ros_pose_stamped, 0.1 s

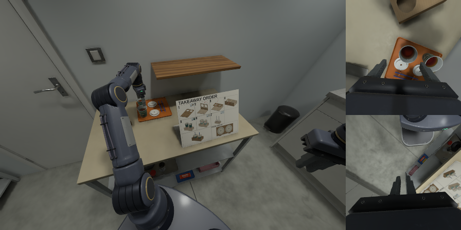R 356 -234 318, 0 0 -100, 0 100 0, 14. L 498 554 166, 0 -1 -100, 47 88 -1, 92. Base. Camera 43 41 664, 62 35 -70, 49 -87 0
right_pose: {position: {x: 0.3561, y: -0.2335, z: 0.3178}, orientation: {x: -0.001, y: -1.000, z: -0.001, w: 0.001}}
right_gripper: {position: 0.0144}
left_pose: {position: {x: 0.4978, y: 0.5537, z: 0.1657}, orientation: {x: -0.241, y: -0.971, z: 0.004, w: 0.001}}
left_gripper: {position: 0.0923}
base: {forward: 0.0000, left: 0.0000, turn_left: 0.000}

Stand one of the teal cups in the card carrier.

right_pose: {position: {x: 0.3560, y: -0.2333, z: 0.3179}, orientation: {x: -0.001, y: -1.000, z: -0.001, w: 0.001}}
left_pose: {position: {x: 0.5056, y: 0.5718, z: 0.1562}, orientation: {x: -0.211, y: -0.977, z: -0.002, w: 0.000}}
